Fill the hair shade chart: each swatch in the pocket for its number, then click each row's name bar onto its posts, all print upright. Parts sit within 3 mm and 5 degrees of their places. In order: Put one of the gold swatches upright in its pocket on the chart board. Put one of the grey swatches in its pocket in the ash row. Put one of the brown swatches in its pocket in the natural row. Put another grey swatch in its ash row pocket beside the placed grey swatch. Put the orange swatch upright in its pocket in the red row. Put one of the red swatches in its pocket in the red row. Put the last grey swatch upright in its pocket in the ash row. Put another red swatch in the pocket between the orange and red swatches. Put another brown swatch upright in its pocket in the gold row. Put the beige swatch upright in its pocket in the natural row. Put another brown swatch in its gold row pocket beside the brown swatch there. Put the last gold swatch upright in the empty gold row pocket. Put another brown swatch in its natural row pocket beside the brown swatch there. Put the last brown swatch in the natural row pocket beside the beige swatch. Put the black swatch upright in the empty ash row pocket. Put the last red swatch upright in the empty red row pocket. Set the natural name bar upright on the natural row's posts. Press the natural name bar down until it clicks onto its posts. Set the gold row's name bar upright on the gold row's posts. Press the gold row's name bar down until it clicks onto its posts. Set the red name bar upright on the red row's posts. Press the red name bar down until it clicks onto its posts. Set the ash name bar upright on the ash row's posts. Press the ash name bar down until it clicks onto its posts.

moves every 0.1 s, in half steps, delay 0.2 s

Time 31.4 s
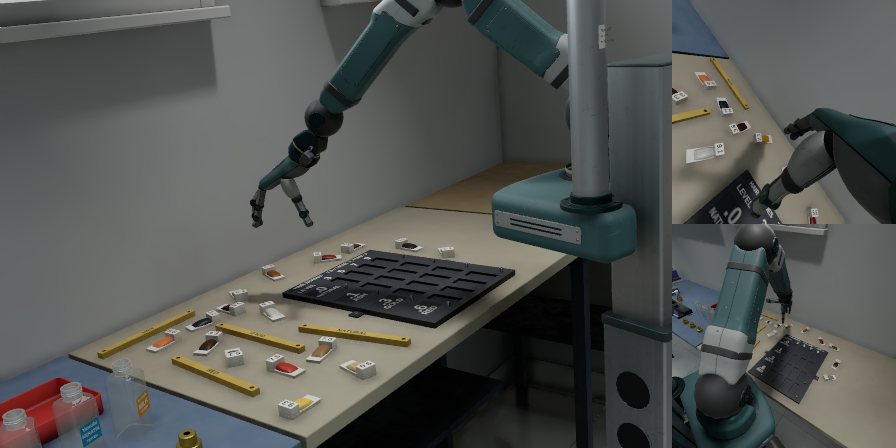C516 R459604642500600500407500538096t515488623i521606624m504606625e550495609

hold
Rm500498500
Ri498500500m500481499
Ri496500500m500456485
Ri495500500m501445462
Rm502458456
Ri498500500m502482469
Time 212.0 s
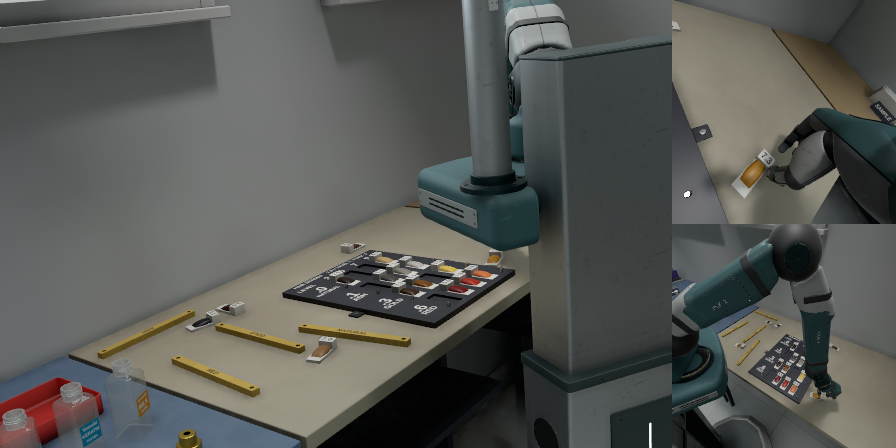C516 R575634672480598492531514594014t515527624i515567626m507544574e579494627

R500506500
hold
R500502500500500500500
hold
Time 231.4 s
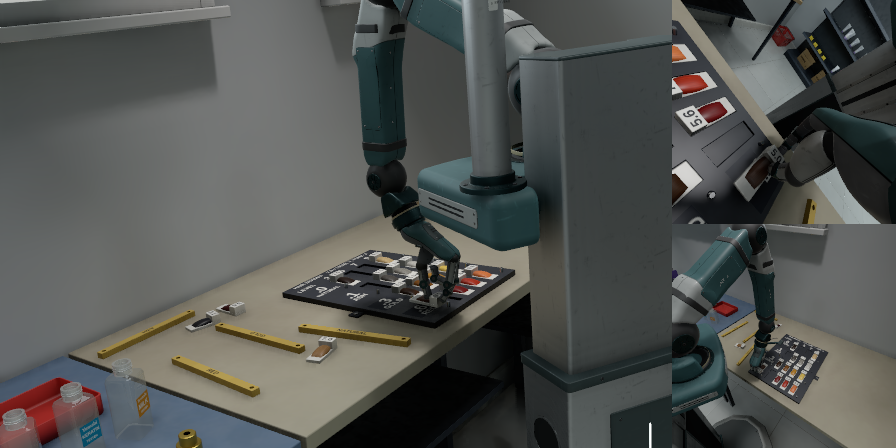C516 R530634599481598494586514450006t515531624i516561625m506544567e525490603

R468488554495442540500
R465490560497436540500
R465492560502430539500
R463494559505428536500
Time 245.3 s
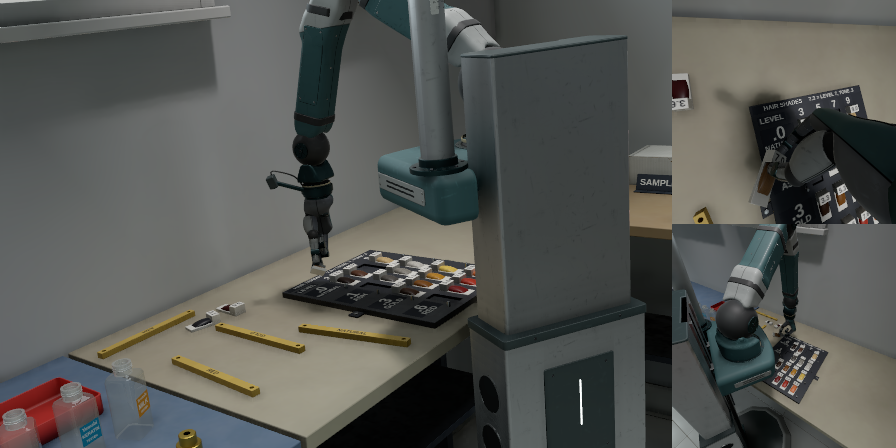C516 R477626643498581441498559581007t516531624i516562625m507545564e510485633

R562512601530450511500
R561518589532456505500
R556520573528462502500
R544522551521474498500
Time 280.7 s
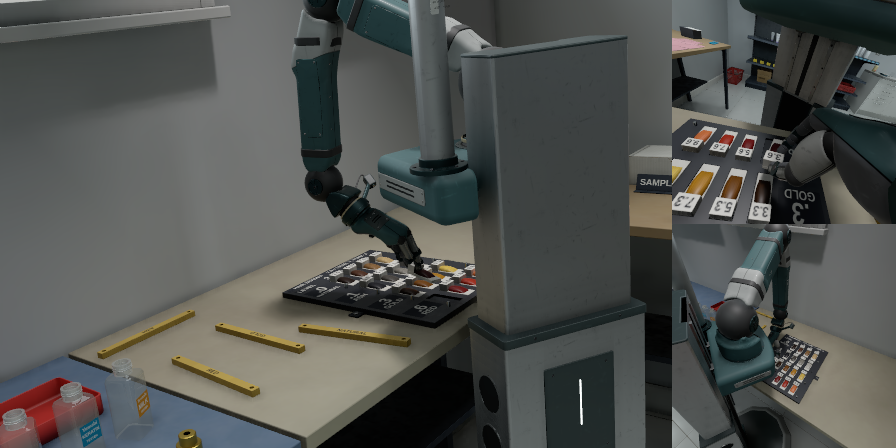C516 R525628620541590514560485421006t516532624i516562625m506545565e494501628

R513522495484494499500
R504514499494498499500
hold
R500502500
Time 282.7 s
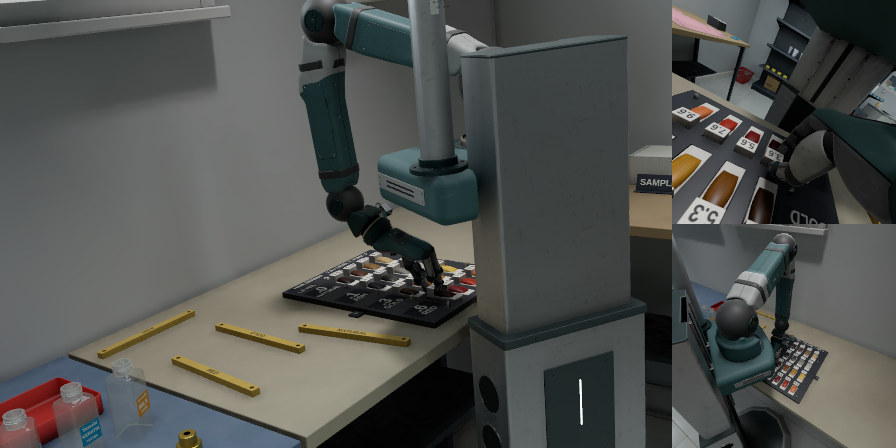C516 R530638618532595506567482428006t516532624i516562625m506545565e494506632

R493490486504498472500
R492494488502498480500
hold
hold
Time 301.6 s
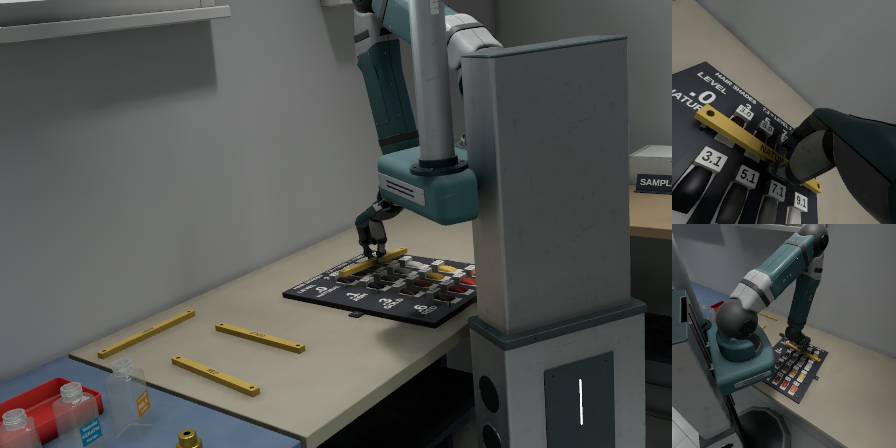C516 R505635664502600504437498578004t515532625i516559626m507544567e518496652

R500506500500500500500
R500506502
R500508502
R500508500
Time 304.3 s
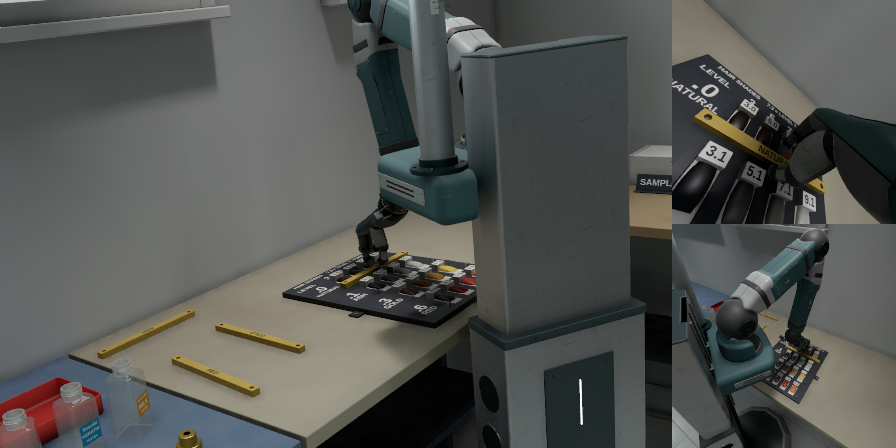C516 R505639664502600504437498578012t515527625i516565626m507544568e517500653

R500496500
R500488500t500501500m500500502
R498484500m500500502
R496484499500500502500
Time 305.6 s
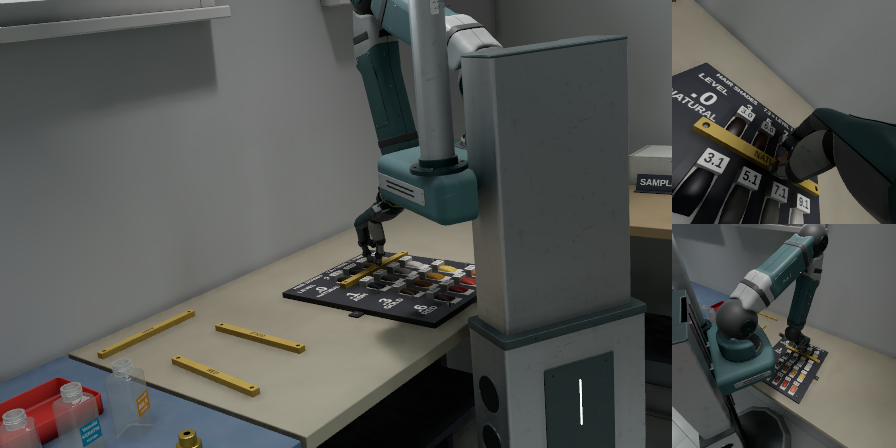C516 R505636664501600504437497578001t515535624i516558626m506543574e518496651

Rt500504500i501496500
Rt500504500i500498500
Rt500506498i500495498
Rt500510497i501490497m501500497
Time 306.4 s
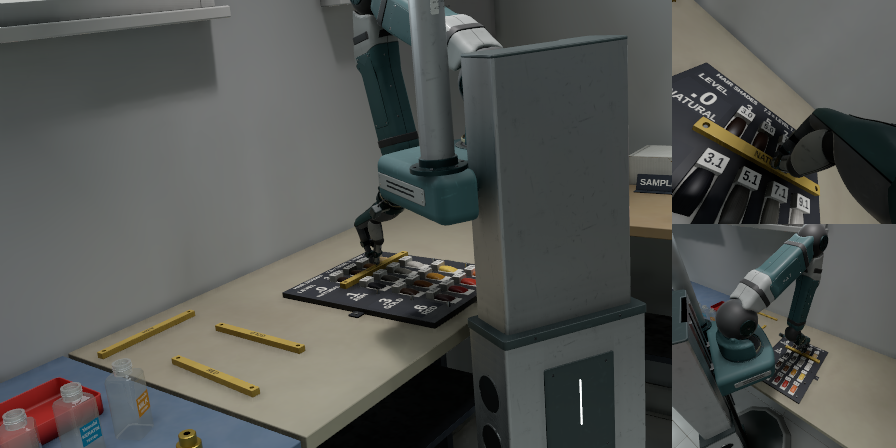C516 R505636663501600504437497578000t515541625i517551626m507543571e518497651

R500512502t500504498i500497499
R500514502m500501500
R500518500t500508497i501493498m500500501
R500522502t502514495i503488495m500500499
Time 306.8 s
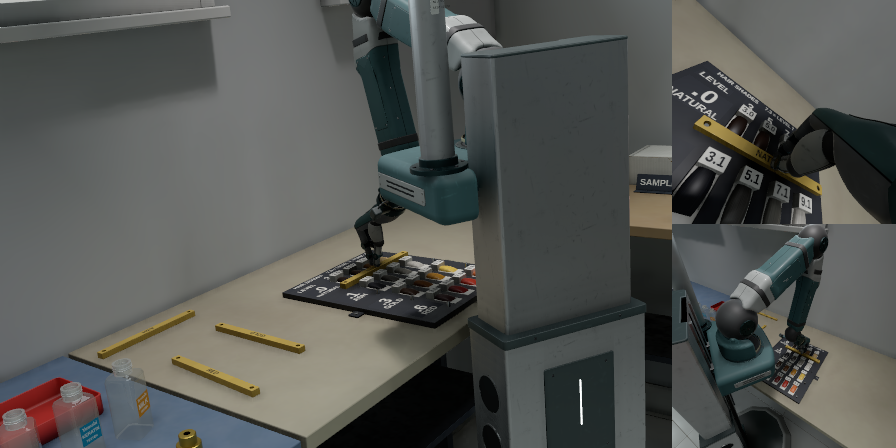C516 R505637663501600504437497578000t515540625i517551625m506544568e517498652

R500524502t502514495m500500497
R499524504t502513495
Rt502510496i500491496m500500497
Rt501509497i498492497m500501498
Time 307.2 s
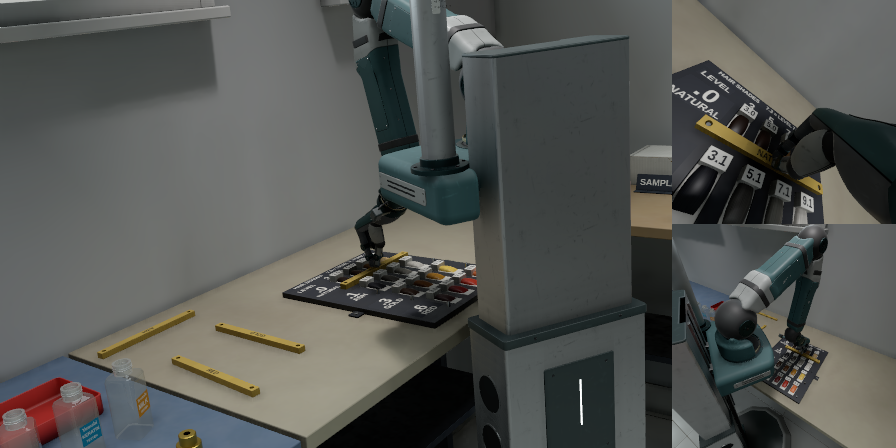C516 R505637663501600504437497578000t515541624i520550625m506544566e517498652

Rt502511497i499491497
Rt502512497i500490496
R501516504t503513496i501489495
R501506506t503514496i502487495m500500499
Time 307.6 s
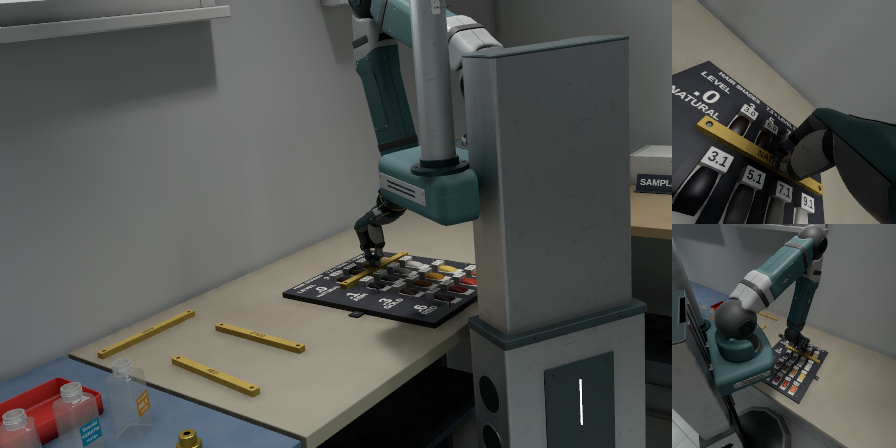C516 R505637663501600504437497578000t514541624i518550625m506545564e517498652

R499496506i502487495
R498484502502498500500i501487495
R488476487502492498500t502506498i498493497m500499502
R475476474505482497500t502493500i497505500m500499507
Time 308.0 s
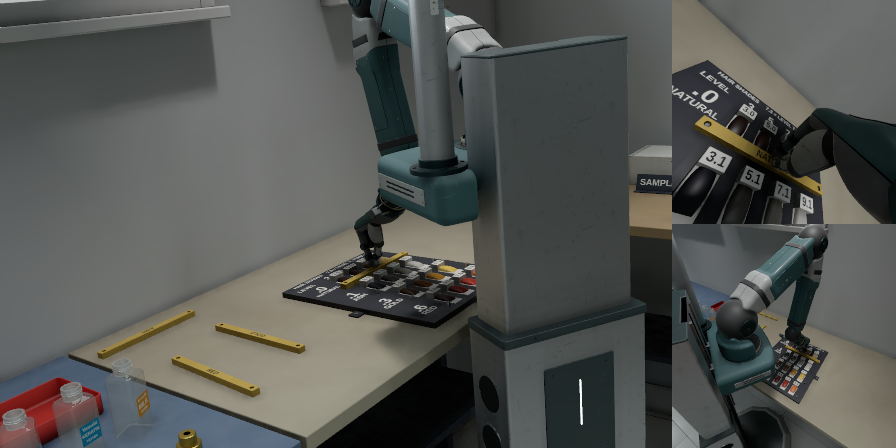C516 R504637664501600504437498578000t514543624i521550625m506545564e518496651

R454482457507470495500t502485500i498516500m500499508
R435486441510460494500t502487500i498519501m500499508
R424490426511450494500i498514499m500500505
R418494417512446492500
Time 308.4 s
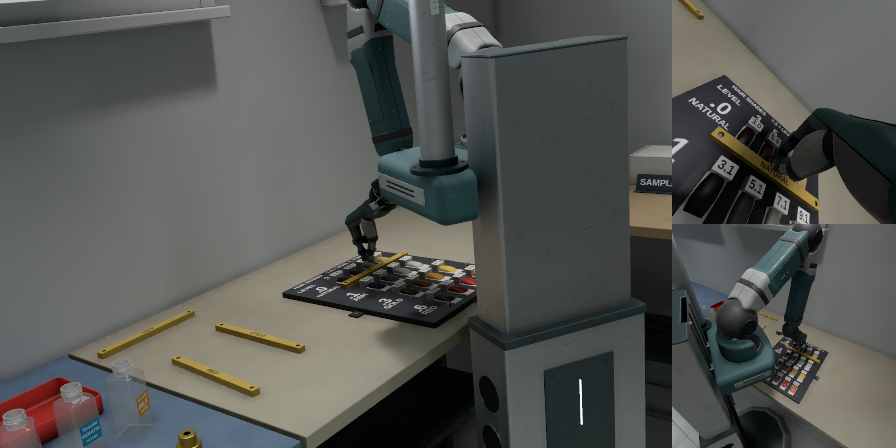C516 R495632655503599510421496562006t515530624i517561626m506543572e511492642

R415496412513444495500
R416498408513446497500t500499500
R418502405513446497500
R421504401513448497500
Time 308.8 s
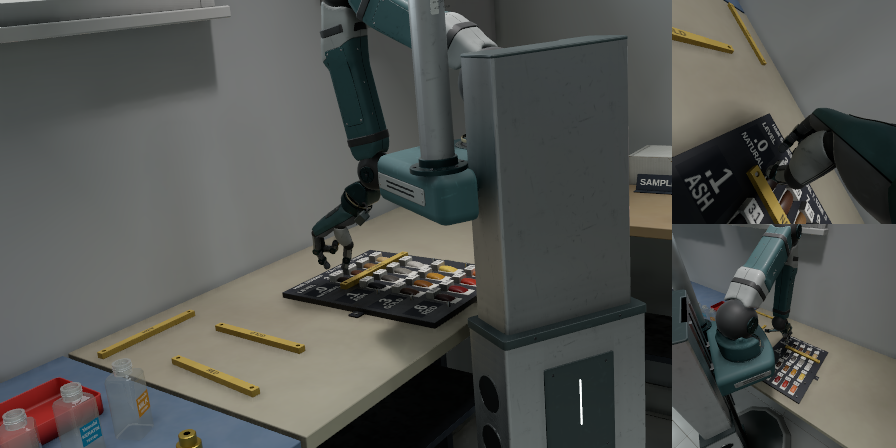C516 R479630640502598520404496529013t515527624i516567625m506544574e500491626

R425506400513450499500
R430508399512452501500
R433512395512452501500
R436514396512456501500
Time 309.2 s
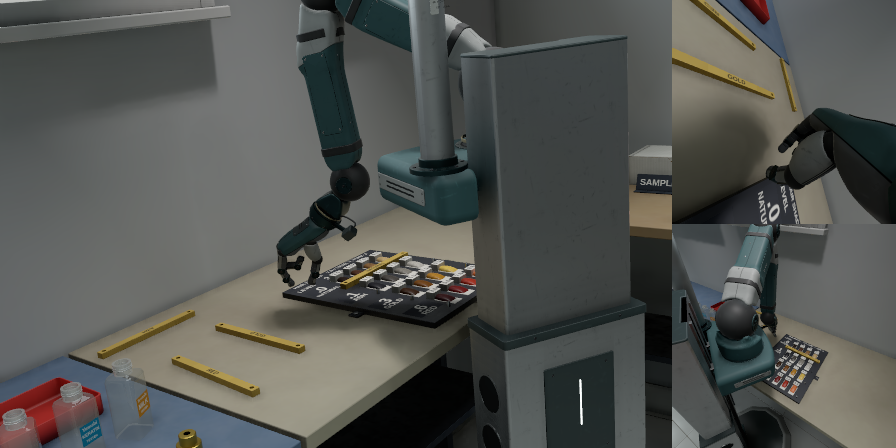C516 R463631620495595530400498490014t515526624i516567625m506544574e492493609

R445516402510462502500
R455516415508468502500
R468518438506476501500
R482518459504486501500
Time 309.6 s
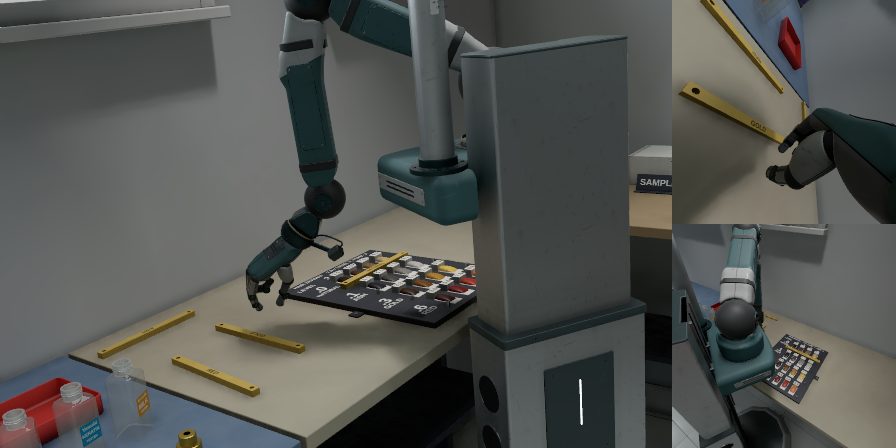C516 R449634600484592535408499460014t515526624i516567625m506544574e488497595

R491514476
R498508489500498500500
hold
hold
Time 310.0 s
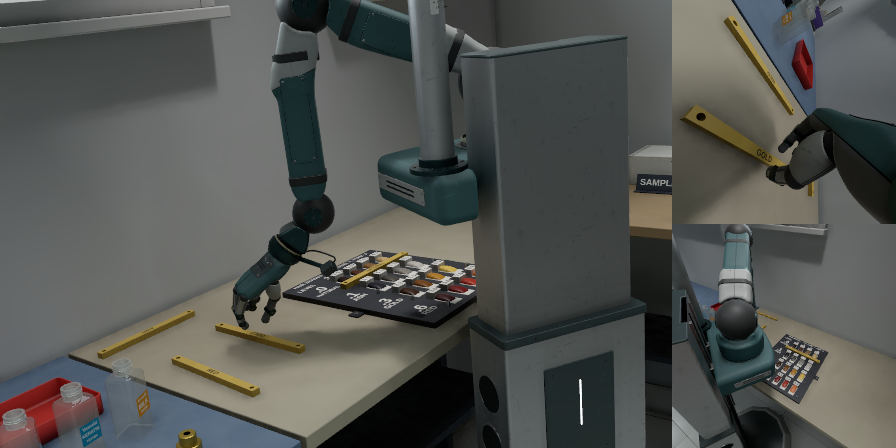C516 R446638593480591536413500451014t515526624i516567625m506544574e486500591

hold
R501514496500500502500
R501528494
R501528496
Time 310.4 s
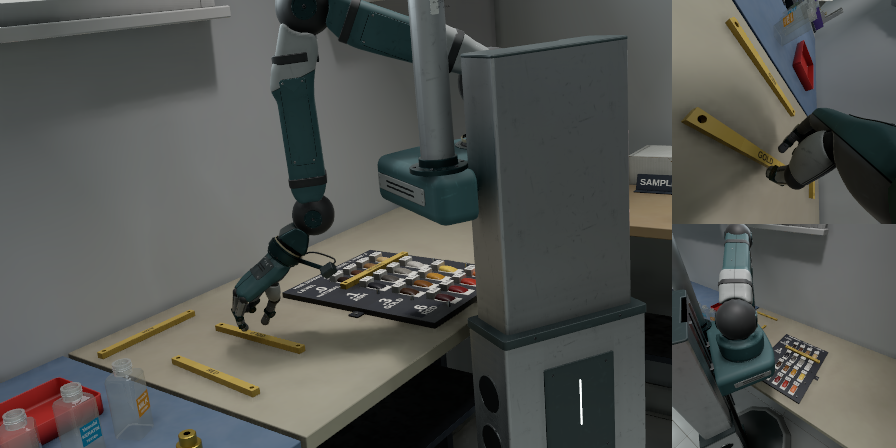C516 R446639592480591536413500451014t515526624i516567625m506544574e485501591

R500520500
hold
R502502500
Rt500505500i500496500
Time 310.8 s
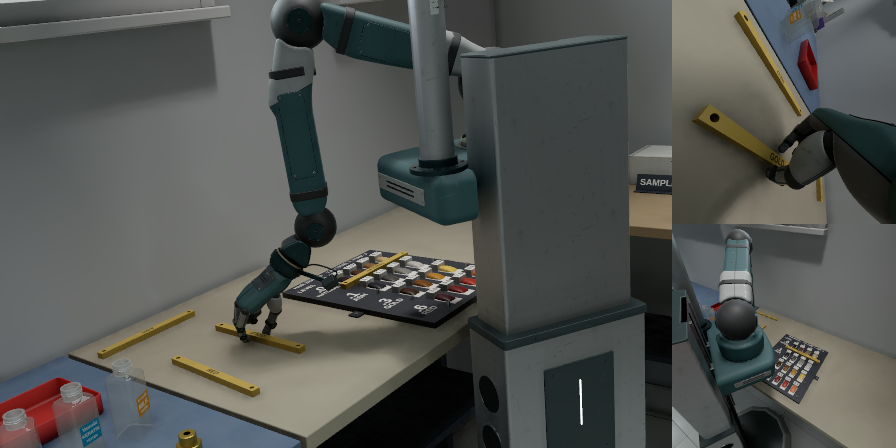C516 R446643592479591535413499451014t515526624i516567625m506544574e483506590

hold
Rt500505500i500496500
Rt500505500i500496500
Rt500505500i500496500
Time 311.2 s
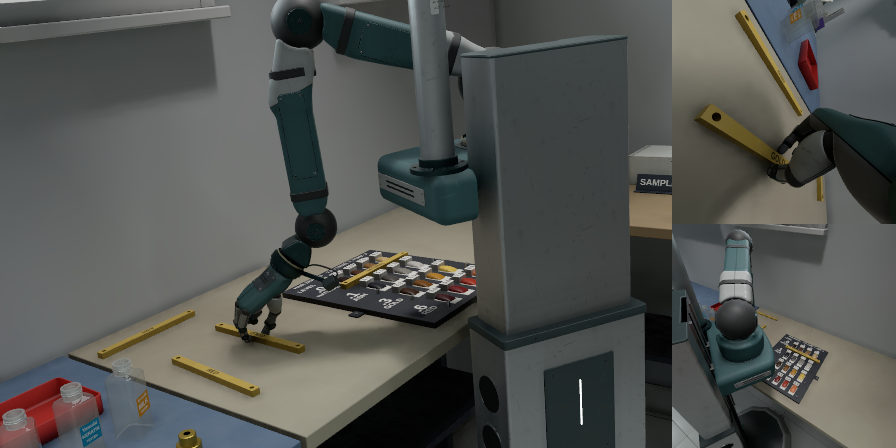C516 R446643592480591535413500451008t515530625i516563625m506544574e483506590

Rt500503500i500495500
Rt501503499i500497499
Rt501507498i501494498m500500497
Rt501506498i501495498
Rm500500497
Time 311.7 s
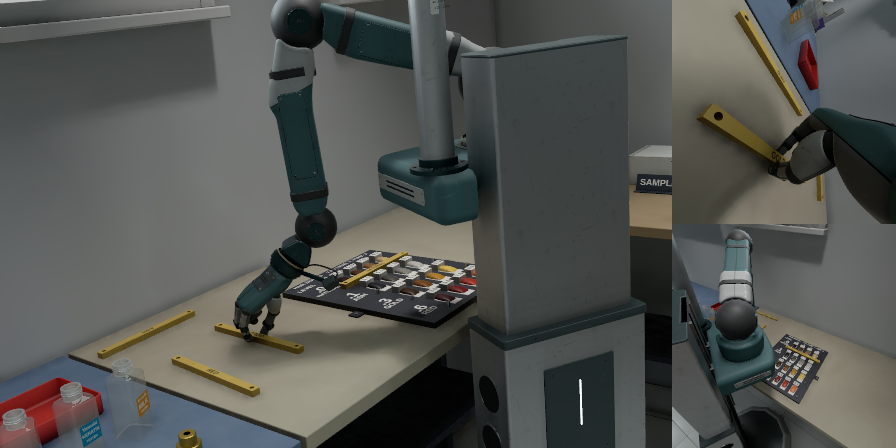C516 R446643592480591535413500451005t514532625i515561626m506544574e483506590

Rm500500497
Rm500500497
Rm500500497
hold
R500492500
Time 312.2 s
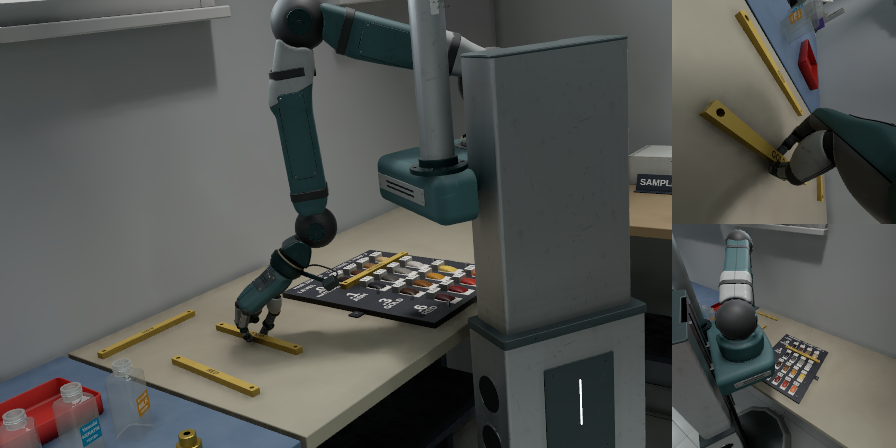C516 R446643592480591535413500451004t515533624i516561625m507544569e483506590

R500484500
R500476500
R500472500
R500472500
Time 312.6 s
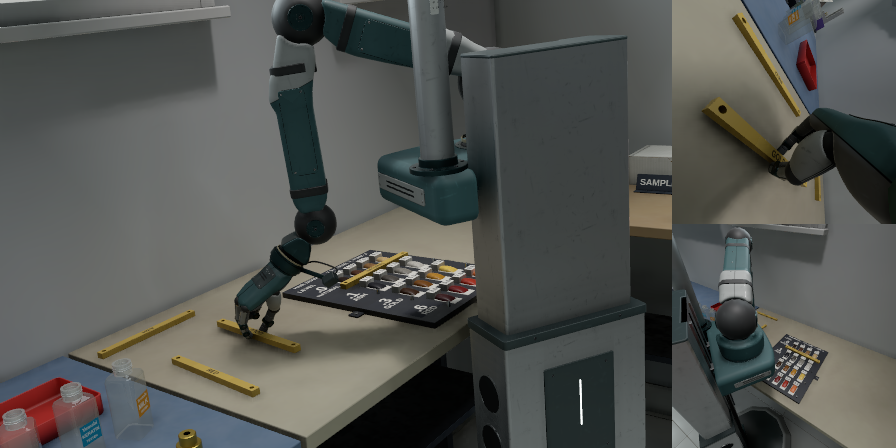C516 R446639592480591535413499451004t515533624i516561625m507544568e484503590

R500472500
R500468500
R500464500
R500476500
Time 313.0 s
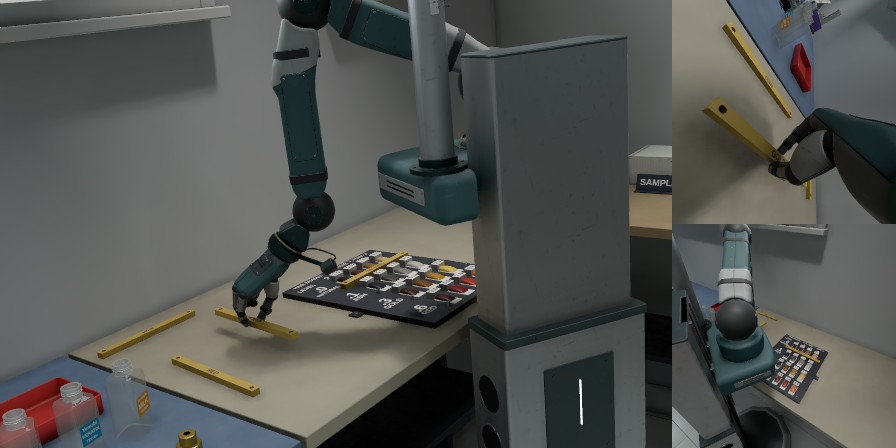C516 R446634592480591535413500451004t515533624i516561625m507544568e488496590

hold
hold
B499500500
B492500500
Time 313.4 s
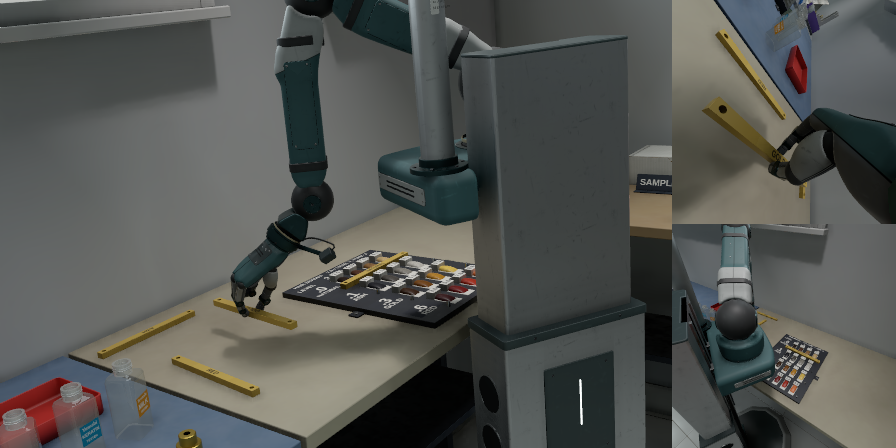C516 R446631592480591535413500451004t515533624i516561625m507544568e489494591

B478500500
B462500500
B451500500
R503498497 B445500500
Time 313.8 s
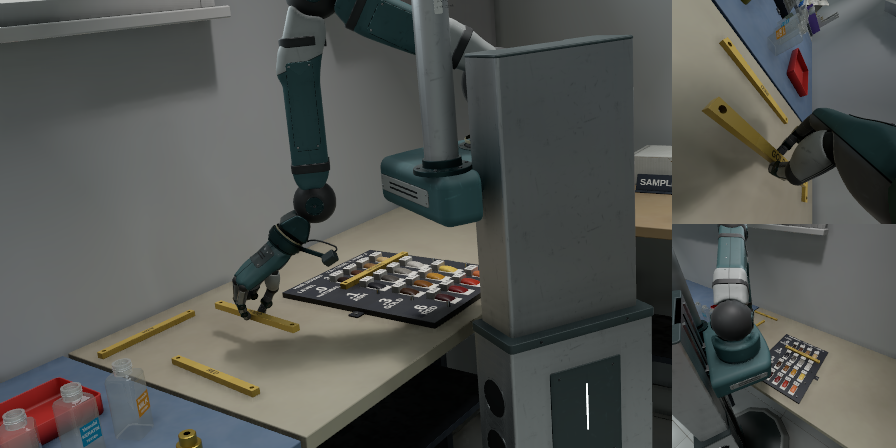C516 R450631581480591535413499451004t515533624i516561625m507544568e493494582

B445500500
B449500500
B459500500
B473500500
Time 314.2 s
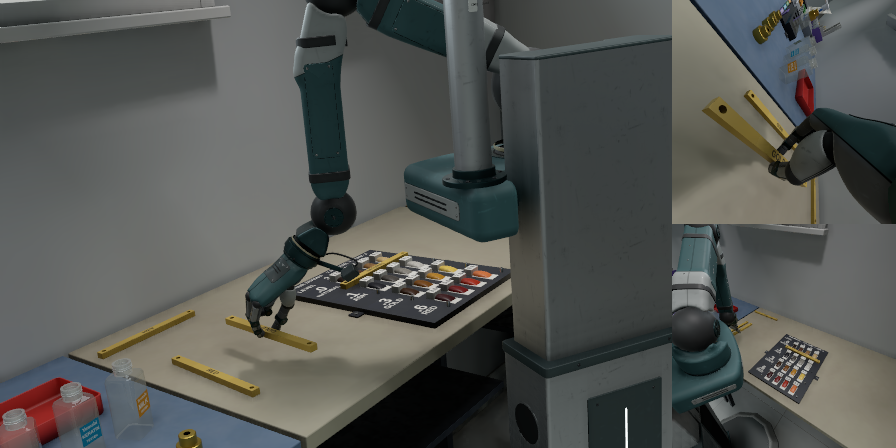C516 R458631559479591536413500451004t515533624i516561625m507544568e501494560

B488500500
hold
hold
hold
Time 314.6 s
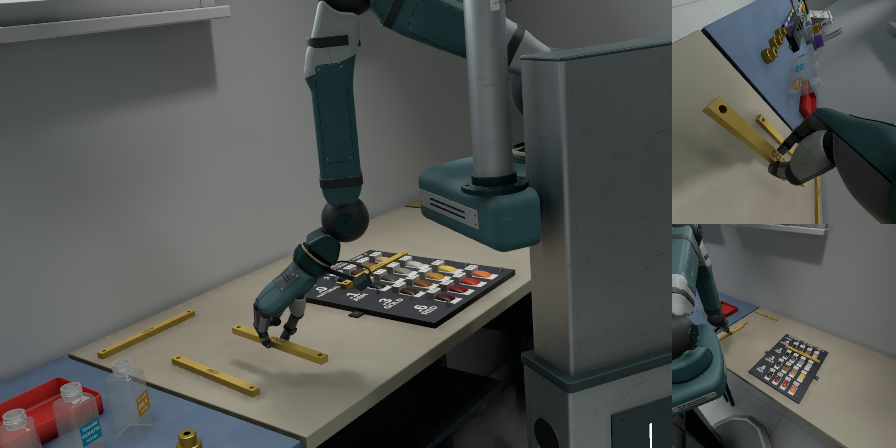C516 R459631555480591535413499451004t515533624i516561625m507544568e503494553

R501498496500500500500
hold
R500500502t499505499
hold
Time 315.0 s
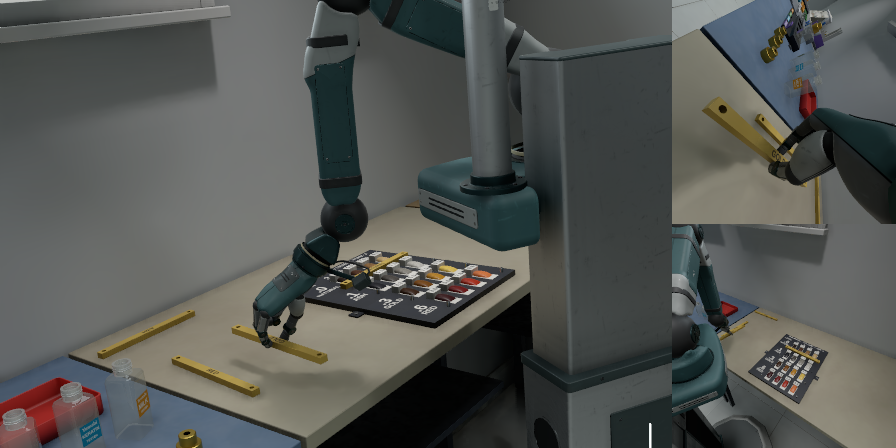C516 R459631554480591535413499451004t515533624i516561625m507544568e503493553

hold
R505488513500504500500
R511478533498510500500
R523474556497518497500
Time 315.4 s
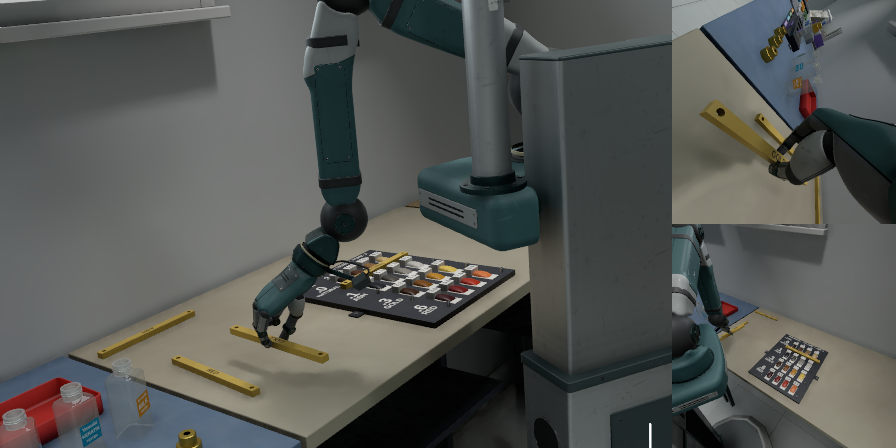C516 R460629556481591536412500453004t514533624i516561625m507544568e504493554

R533478577495526497500
R541482593493532496500
R550484601493536496500
R555486604493538496500
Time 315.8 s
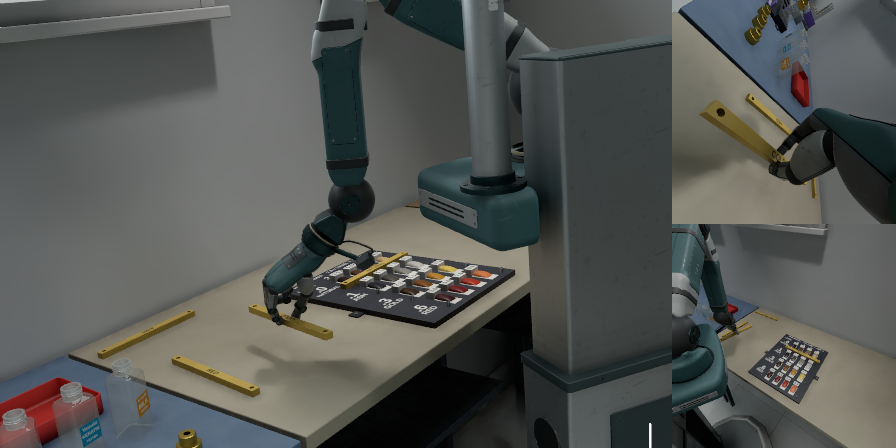C516 R468625573490593534404500472004t514533624i516561625m507544568e508487564

R562490603493538496500i501494499
R568492603493540496500t500506499m500500499
R570492601493542496500t500507498i501493498
R575494598492542498500i501492498m500500498
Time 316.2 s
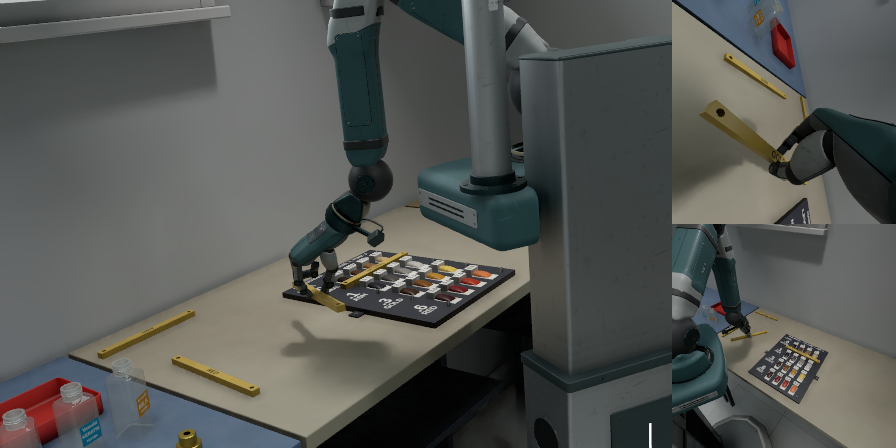C516 R482623594502596529400501502004t514533625i516561626m507544567e515483577

R582496593492544498500t501507498
R587498590492544498500m500501498
R590498585492546498500
R593500581492546500500
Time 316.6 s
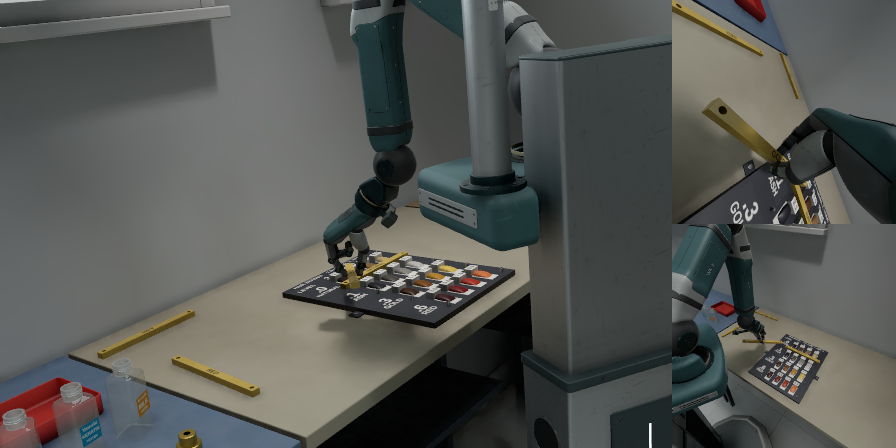C516 R497622610510597522405503530004t515533624i516561626m507544566e525481591

R598502578492548500500
R601504573492548500500
R604506568492548500500
R598510558494544501500
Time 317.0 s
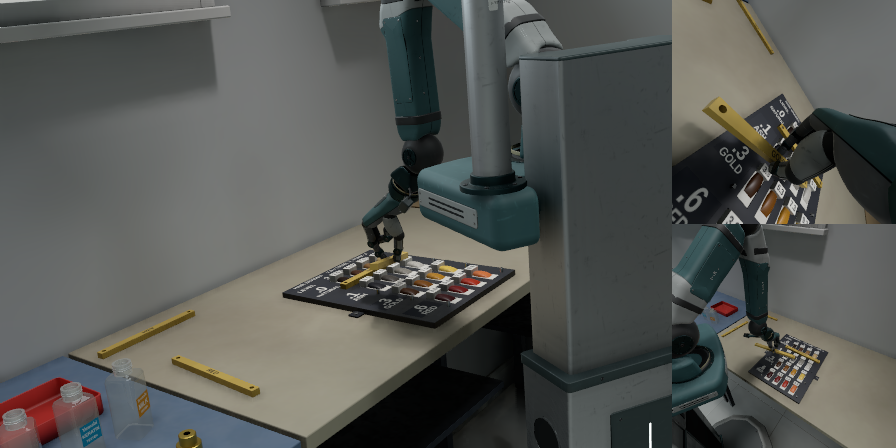C516 R520623627515599508424506565004t515533624i516561626m507545565e537480603

R586512547496538501500
R566512535496528501500
R546512524498518500500
R526510514500510500500t500506499i501493498
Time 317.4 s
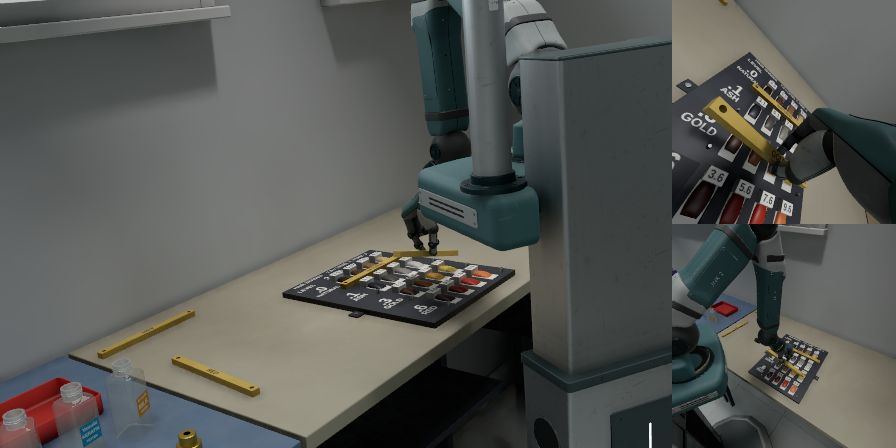C516 R535625635515599500441508581004t515533624i516561626m507545565e548482611

R511506504t500504499i501495498m500499501
hold
R502500500t500505499m500499502
Ri500495499
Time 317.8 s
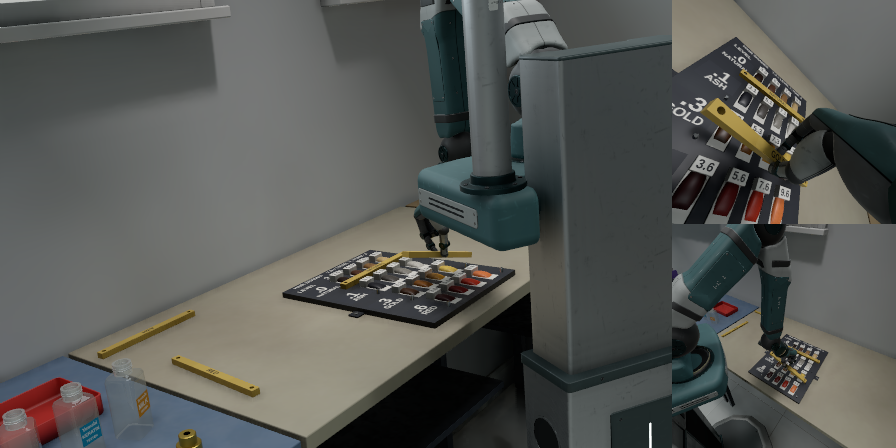C516 R538626637514599500445508583005t515533625i516561625m507544566e550483614

hold
R502502500
R502508502502498498500
R501516504506496499500
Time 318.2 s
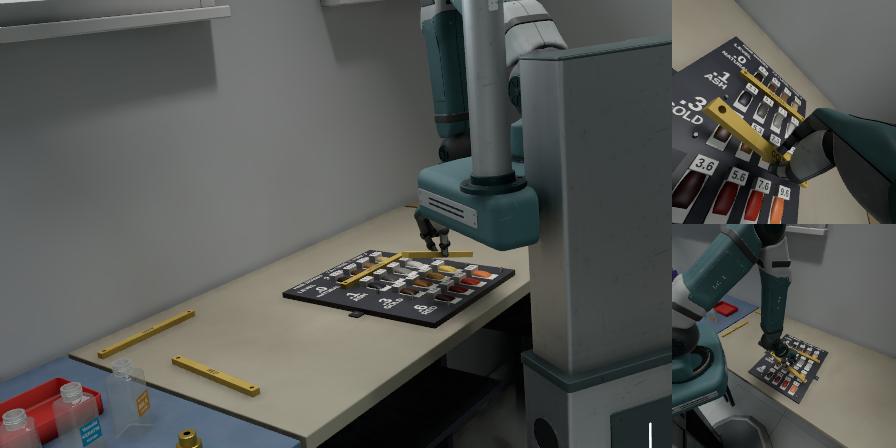C516 R538626637515599500445508583004t515533625i515561626m507544567e550483614

R501516504
R502512502
R500506500
hold
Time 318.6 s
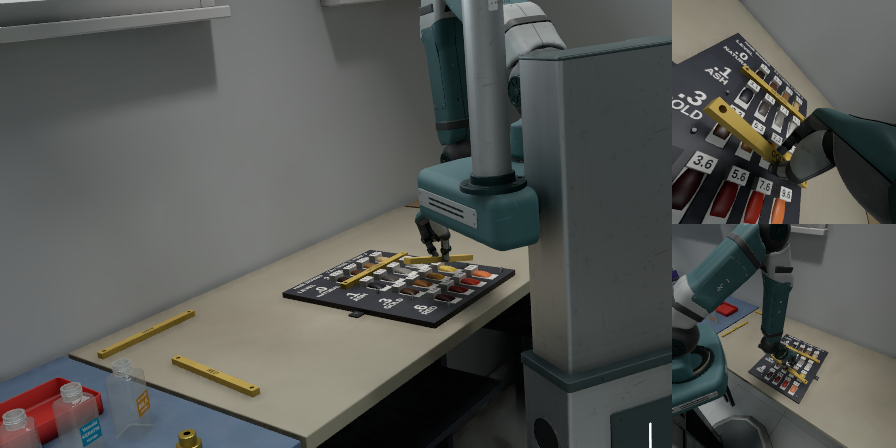C516 R538630638515599503444506582004t515533625i515561626m507544567e549487617

hold
hold
R500502498502496498500
R498502498505494497500
R498502498
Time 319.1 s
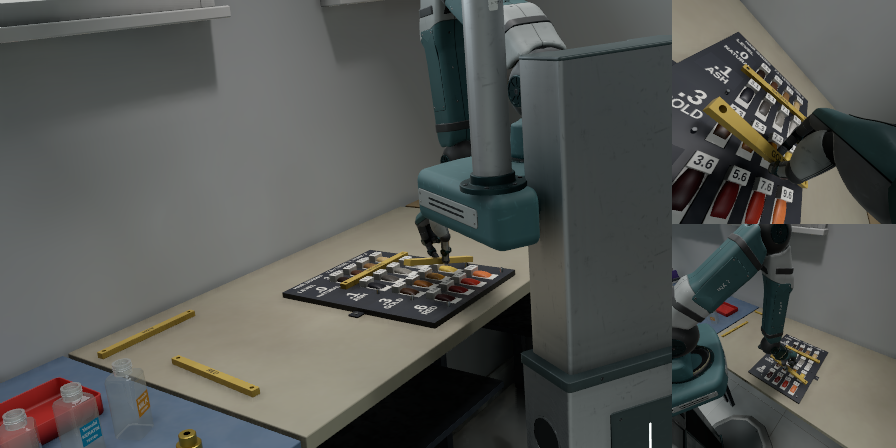C516 R538630638515599503443506582004t515533625i515561626m507544567e549488617

hold
R500502500500500500500
hold
hold
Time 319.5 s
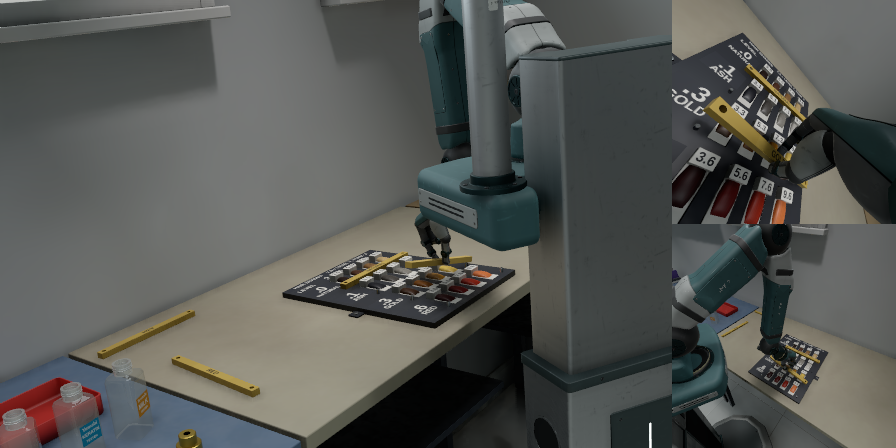C516 R538631637516599505441505581004t515533625i515561626m507544567e548488618

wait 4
R500500500
R500502500
R500506500
R500506500
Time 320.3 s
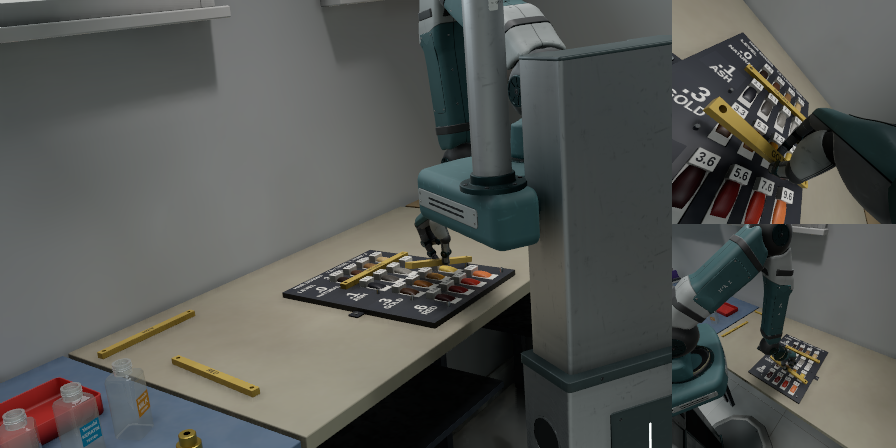C516 R538631637516599505441505581004t515533625i515561626m507544567e548489618

R500506500
R500506500
R500506500
R498514498502500500500
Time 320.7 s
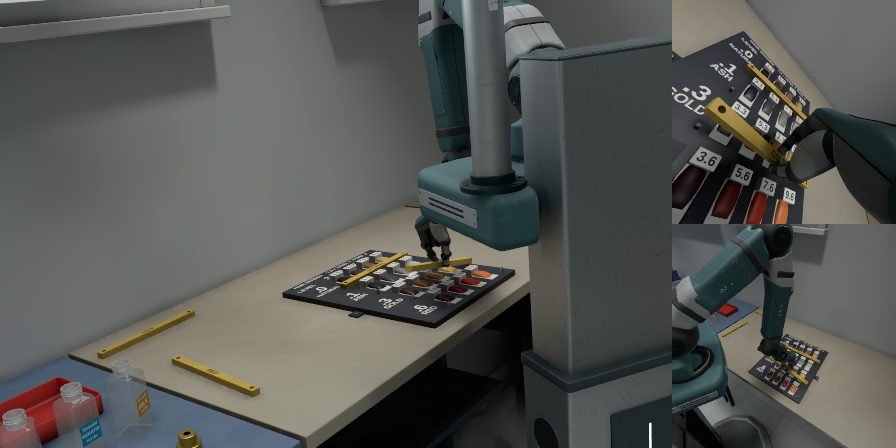C516 R538632637516599505441505581004t515533625i515561626m507544567e547490619

R497522495503500503500
R497524493505500503500
R499520496505500503500
R498512498
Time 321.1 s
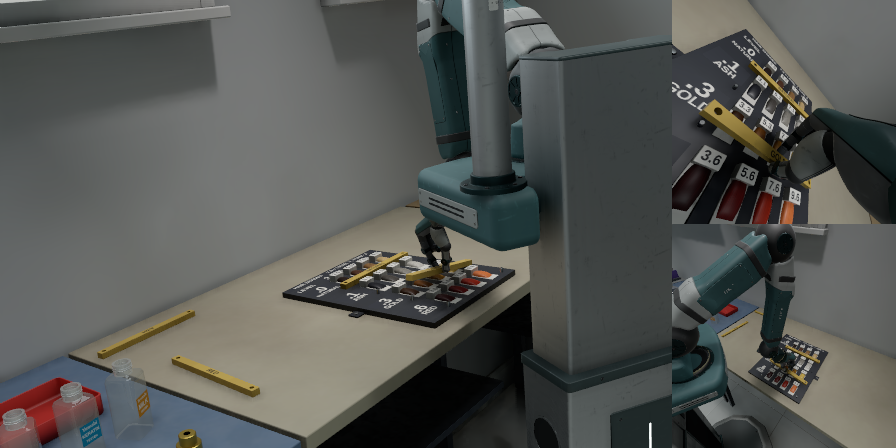C516 R538636637515599507441503581004t515533625i515561626m507544567e546496622

hold
hold
hold
R500502500
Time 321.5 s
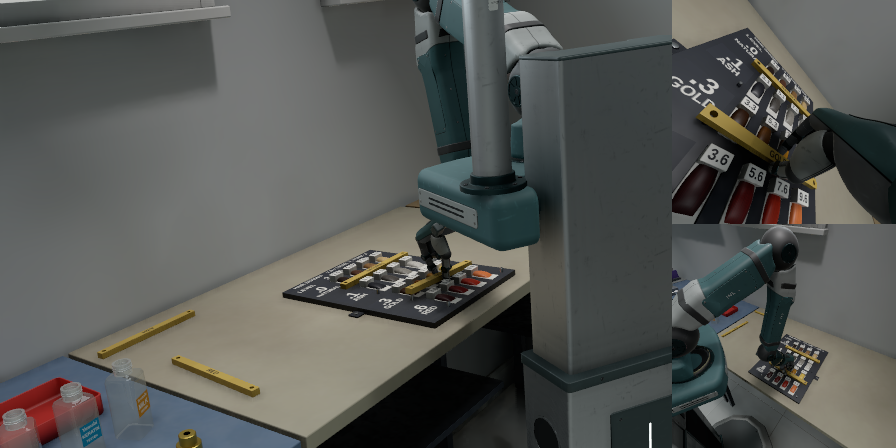C516 R537638636513599509441501581004t515533625i515561626m507544567e545498623

R500506500500502502500
hold
R500500500502500500500
R500502498
R500504498
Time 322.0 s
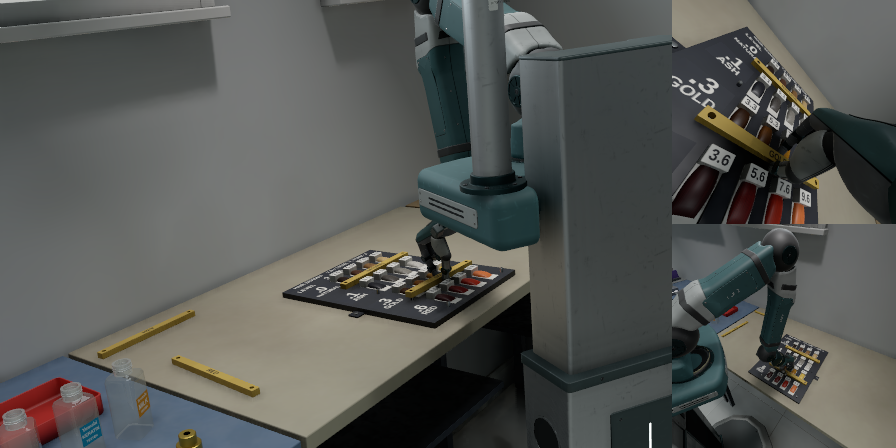C516 R537639636513599509442500581004t515533625i515561626m507544567e545499623

hold
hold
hold
Rt500502499i501497499
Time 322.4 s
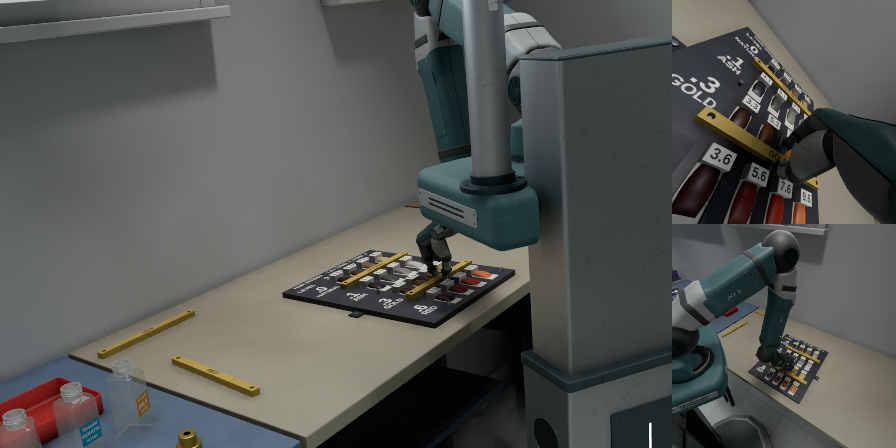C516 R537639636513599509441500581005t515532625i516561626m507544567e545500624

Rt501500500i500499500
Rt500498500i500502500
Rt500496500i499504500
Rt500494500i500506500m500500502
Rt500496500i500504500
Ri500501500m500500502
Rt501499500m500500502
